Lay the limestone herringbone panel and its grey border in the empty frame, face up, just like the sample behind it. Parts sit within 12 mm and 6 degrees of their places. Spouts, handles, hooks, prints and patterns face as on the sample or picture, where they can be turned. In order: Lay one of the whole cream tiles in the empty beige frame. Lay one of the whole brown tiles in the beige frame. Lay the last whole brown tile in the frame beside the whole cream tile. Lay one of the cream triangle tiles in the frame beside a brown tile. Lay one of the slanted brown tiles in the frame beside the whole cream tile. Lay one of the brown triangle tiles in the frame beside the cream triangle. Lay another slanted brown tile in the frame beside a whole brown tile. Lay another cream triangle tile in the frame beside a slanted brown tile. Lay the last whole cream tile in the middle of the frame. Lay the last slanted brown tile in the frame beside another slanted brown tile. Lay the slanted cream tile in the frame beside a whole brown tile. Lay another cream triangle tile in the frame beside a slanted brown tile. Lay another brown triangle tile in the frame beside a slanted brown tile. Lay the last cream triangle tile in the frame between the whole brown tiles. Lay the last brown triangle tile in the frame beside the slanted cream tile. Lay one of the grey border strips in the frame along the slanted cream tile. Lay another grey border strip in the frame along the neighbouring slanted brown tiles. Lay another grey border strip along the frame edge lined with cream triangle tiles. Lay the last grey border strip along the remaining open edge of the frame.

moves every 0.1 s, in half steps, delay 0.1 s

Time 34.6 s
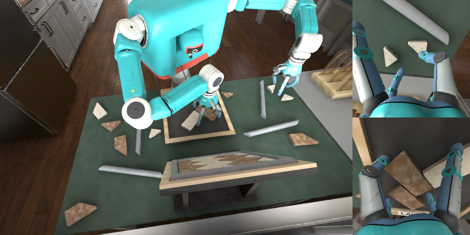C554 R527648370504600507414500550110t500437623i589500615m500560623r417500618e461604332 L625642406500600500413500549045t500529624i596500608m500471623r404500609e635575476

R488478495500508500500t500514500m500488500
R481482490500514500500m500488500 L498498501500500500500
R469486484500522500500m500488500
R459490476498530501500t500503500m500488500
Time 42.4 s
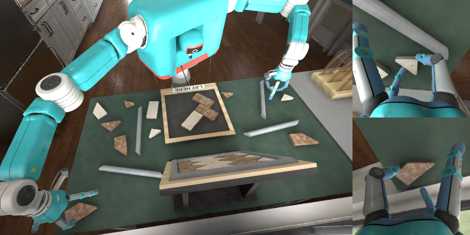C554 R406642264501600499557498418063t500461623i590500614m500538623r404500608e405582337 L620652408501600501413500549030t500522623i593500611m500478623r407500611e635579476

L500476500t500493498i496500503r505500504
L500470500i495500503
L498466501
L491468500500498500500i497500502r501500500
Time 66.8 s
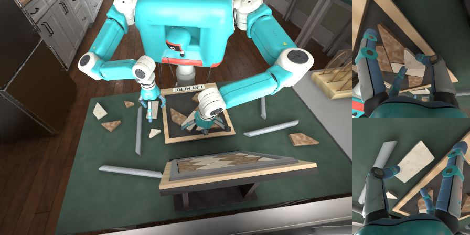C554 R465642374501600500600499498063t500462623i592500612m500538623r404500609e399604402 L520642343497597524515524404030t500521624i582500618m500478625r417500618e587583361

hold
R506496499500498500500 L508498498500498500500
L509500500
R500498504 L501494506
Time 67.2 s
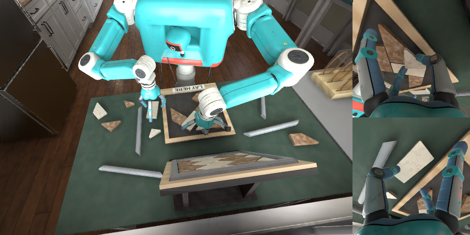C554 R465642374501600500600499498063t500462623i592500612m500538623r404500609e399604403 L520642344497597524515524404030t500521624i582500618m500478625r417500619e587583361

R491502509 L491494509
R488508511 L486498507
R488516511 L487502509500502500500
R489522510 L489504510
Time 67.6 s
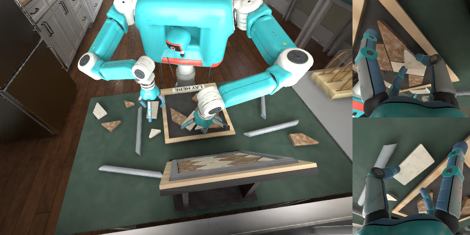C554 R464644375501600500600499498063t500462623i592500612m500538623r404500609e398605403 L519641345497597524515524404030t500521624i582500618m500478625r417500619e586583361

R495528507 L494506510
R497528504 L497508506
R501522502 L497510504
R501514502t500505500m500495500 L498510501
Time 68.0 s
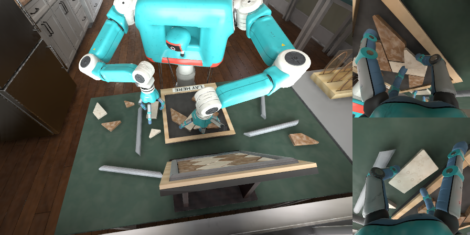C554 R462650376501600500600499498063t500462623i592500612m500538623r404500609e396608405 L517643346497597524515524404030t500521624i582500618m500478625r417500619e585585361

Rt500512500m500488500 L501510502
Rt500512500 L501508502
Rt500502500m500496500 L499506503
Rt500502499m500497499 L499504503t500495498m500509497
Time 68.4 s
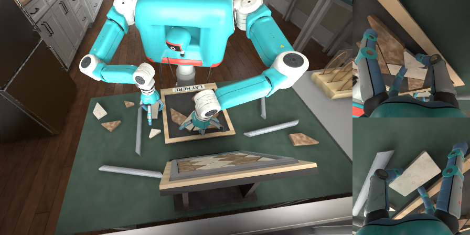C554 R462652376501600500600499498048t500469624i592500612m500530624r404500609e396609406 L517646346497597524515524404029t500521624i582500618m500478625r417500619e585586361

Rt500505498i502500498m500492497r503500503 L501502502t500499499m500503499
Ri499500500r505500504 Lt500501500m500499500
Rt500506498i499500501r505500504 Lt500502500m500497500
Ri499500501r505500504 Lt500503500m500496500
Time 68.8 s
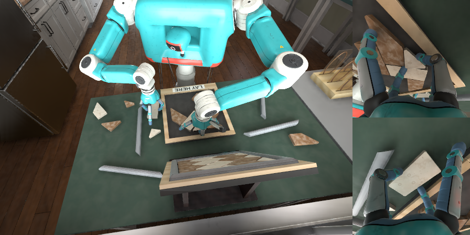C554 R462652376501600500600499498047t500469623i590500614m500529623r407500611e396609406 L517647346497597524515524404032t500522624i582500618m500477625r417500619e585587361

Rr505500504 Lt500504500i501500500m500495500r499500499
Rr505500504 Lt500503499i507500496m500497499r493500495
Ri499500500r505500504 Lt500501499i508500495m500500498r490500493
Li509500494r490500493
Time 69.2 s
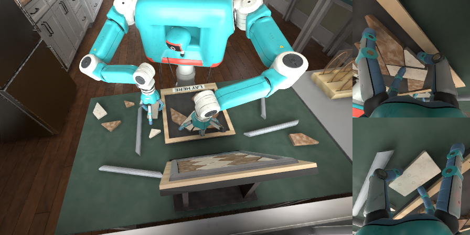C554 R462652376501600500600499498047t500469623i589500614m500529623r412500615e396609406 L517647346497597524515524404040t500526624i586500616m500473624r414500616e585587361

Rr501500500 Lt500499500i508500494r492500494
Ri496500502r498500498 Li506500495r495500496
Ri495500503 Li504500497
R501496502
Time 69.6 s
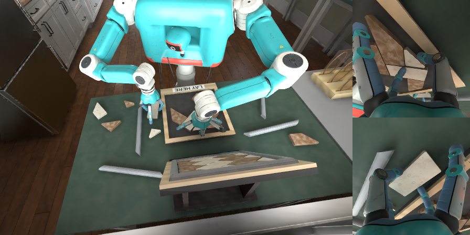C554 R462652376501600500600499498047t500469623i587500615m500529623r415500618e396609406 L517647346497597524515524404038t500525623i594500611m500474623r406500610e585587361

R501486502 L501490502r499500499
R501476502 L501484502
R498470501i499500501 L501480502
R498468501t500502500m500497500 L503480501500504500500t500505500m500495500
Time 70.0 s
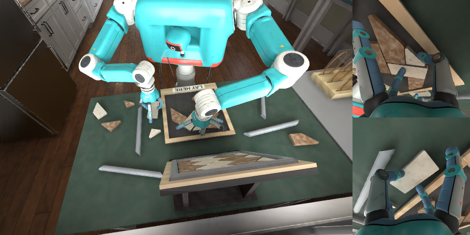C554 R462649376501600500600499498037t500474622i583500618m500524621r415500618e396608405 L517645346497597524515524404038t500525623i596500609m500474623r404500609e585586361

R501468502500498500500t500500502i513500491m500501502r488500491 L511482499498510501500t500513500m500487500
R503476501t500498501m500502501 L513486500497510499500
Rt500502499i508500494m500496499r491500493 L508492503499506498500
Rt500500501i505500496m500501500r494500495
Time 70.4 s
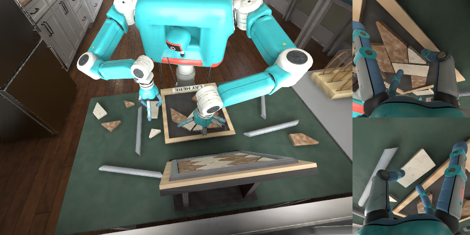C554 R462643376501600500600499499037t500473623i593500611m500524622r408500612e396605404 L519642346499597523509523403059t500536623i596500609m500464623r404500609e586584361

R501498502t500504499i501500499m500496499r498500498
Ri498500502m500496499r501500501
R499496503t500500499i497500502m500499500r501500501
R497494504t500492501i499500500m500509502r500500499 L503496501500502500500
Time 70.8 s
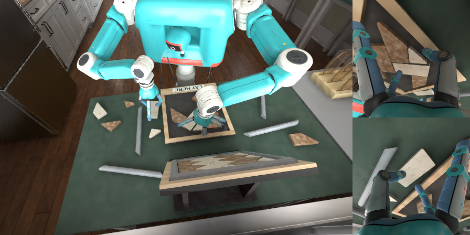C554 R462643376501600500600499499030t500477622i594500610m500520621r406500610e397605404 L519642346499597523509523403063t500538623i596500609m500461623r404500609e586584361

R497494506500502500500t500486501i502500498m500517502r498500498 L509496500500508500500
R496494509t500487501i502500498m500517501 L518496500498514501500
R495494507500502500500 L529498499497524499500
R497494506m500506500e491488500 L539496498497534499500
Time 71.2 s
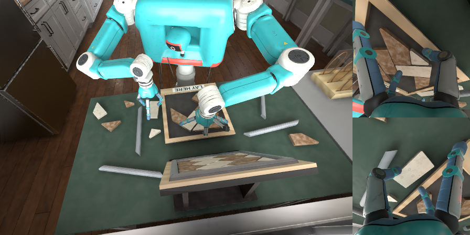C554 R461643377501600500600499498057t500464623i591500613m500534623r407500611e396605404 L522642346501597523501523403063t500538623i596500609m500461623r404500609e587583361

R500496504500502500500r497500497e492488497 L552494496496546502500
L564492494496556502500
R501498502i504500497 L575490493496564502500
L581486492495570503500
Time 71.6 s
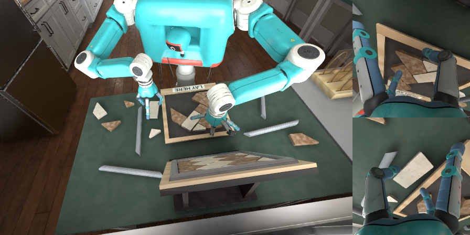C554 R461642378501600500600499497063t500462623i590500614m500538623r407500611e395603404 L534641344508598519465520408063t500538623i596500609m500461623r404500609e594581363

L584484493495572503500
Ri503500497 L586484492495574503500
Ri503500497 L586486492497574504500
Ri503500497 L586488492497574504500
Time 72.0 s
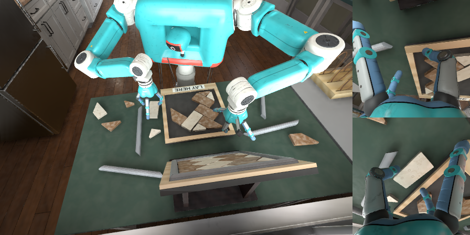C554 R461642378501600500600499497063t500462623i593500611m500538623r407500611e395603404 L550639342513599510427516434063t500538623i596500609m500461623r404500609e608576368

Ri502500498 L585490490498574505500
L586492492500574504500
L586496492500574504500
Ri504500496 L585498490501574506500
